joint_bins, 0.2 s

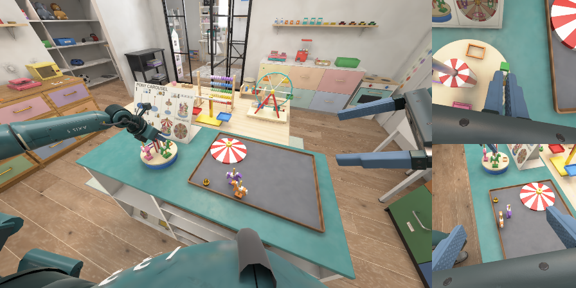R joints 67 81 -37 131 -61 62 -26, 364 -179 398, 35 73 -58, 94 -29 20, 110. L joints 83 69 -95 96 -96 45 4, 557 347 154, 52 -23 -82, -41 -91 0, 5. Torso joints 382. Base. Camera 112 16 559, 74 14 -66, 19 -98 0

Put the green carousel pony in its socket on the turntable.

128 128 128 128 128 128 128 255 129 121 127 132 96 134 182 0 128 128 128 128
